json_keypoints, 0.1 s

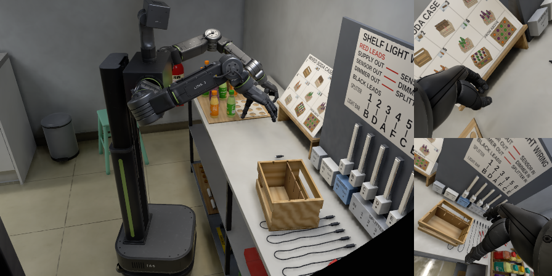R 499 -444 1251, 0 0 -100, 100 -1 0, 81, tips 13 -10 103, 18 89 104, 3 90 105, -11 90 102, -24 88 86. L 624 196 1000, 0 0 -100, -100 -1 0, 14, tips 13 -26 105, 19 -53 105, 6 -53 105, -8 -34 55, -18 -33 50. Base. Camera 387 -1488 1806, -5 85 -52, 100 5 -1
{"right": {"points": [499.4, -444.4, 1371.2, 448.9, -443.6, 1251.3, 549.5, -444.4, 1251.1], "thumb": [12.6, -10.4, 103.3], "index": [17.7, 89.0, 104.3], "middle": [3.3, 89.6, 105.3], "ring": [-10.5, 89.9, 102.2], "little": [-23.6, 87.9, 85.8]}, "left": {"points": [623.9, 195.8, 1119.6, 607.2, 195.7, 999.6, 641.7, 195.9, 999.7], "thumb": [12.8, -25.8, 104.5], "index": [19.4, -52.6, 105.4], "middle": [5.7, -53.2, 105.2], "ring": [-8.5, -33.5, 55.3], "little": [-17.8, -32.6, 50.5]}, "base": [0.0, 0.0, 0.000]}

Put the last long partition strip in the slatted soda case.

{"right": {"points": [499.7, -443.7, 1371.4, 449.2, -443.0, 1251.5, 549.8, -443.8, 1251.3]}, "left": {"points": [624.1, 196.5, 1119.4, 607.2, 196.2, 999.3, 642.1, 196.4, 999.5], "thumb": [12.9, -25.8, 104.5], "ring": [-8.5, -33.6, 55.3], "little": [-17.5, -32.5, 50.6]}, "base": [-5.4, 64.5, 0.032]}
